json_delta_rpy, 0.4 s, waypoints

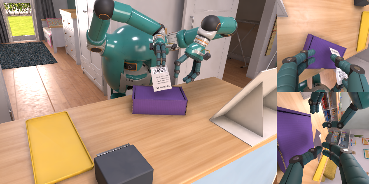R 477 30 994, 85 -18 -49, 48 -10 87, 0, tips 0 -11 144, 12 6 146, -12 6 146. L 550 104 961, 6 -43 -90, 11 -89 44, 39, tips 0 29 145, 12 -27 146, -12 -28 146. Base. Camera 1309 -261 1269, -88 21 -42, 21 98 3

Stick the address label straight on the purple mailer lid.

{"right": {"position": {"x": 0.0, "y": 0.0, "z": -0.1}, "thumb": {"thumb_x": 0.0, "thumb_y": 3.1, "thumb_z": 2.3}, "index": {"index_x": 0.0, "index_y": 0.8, "index_z": 0.0}, "middle": {"middle_x": 0.0, "middle_y": 0.8, "middle_z": 0.0}}, "left": {"position": {"x": 0.1, "y": -0.2, "z": 0.0}, "thumb": {"thumb_x": 0.0, "thumb_y": 0.3, "thumb_z": 0.1}, "index": {"index_x": 0.0, "index_y": -0.1, "index_z": -0.1}, "middle": {"middle_x": 0.0, "middle_y": 0.3, "middle_z": 0.2}}, "base": {"forward": -0.1, "left": 0.1, "turn_left": 0.0}}
